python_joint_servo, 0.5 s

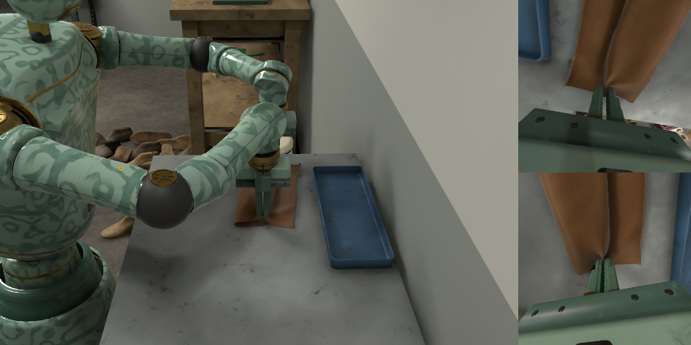R joints 96 22 -84 87 -135 112 116, 564 -84 32, 1 0 -100, 100 2 1, 3. L joints 92 26 -78 84 -141 117 108, 584 130 33, 1 -1 -100, -100 -1 -1, 8. Torso joints 201. Base. Camera 568 -981 704, -1 84 -54, 100 2 0
right.servo_j([1.681, 0.382, -1.472, 1.511, -2.356, 1.953, 2.031])
right.gripper.move(0.003)
left.servo_j([1.610, 0.459, -1.353, 1.472, -2.465, 2.039, 1.884])
left.gripper.move(0.008)
torso.move(0.201)
base.move(0.000, 0.000, 0.000)

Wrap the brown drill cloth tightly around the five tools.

right.servo_j([1.818, 0.372, -1.458, 1.484, -2.290, 2.062, 1.963])
right.gripper.move(0.000)
left.servo_j([1.764, 0.446, -1.363, 1.445, -2.409, 2.160, 1.819])
left.gripper.move(0.003)
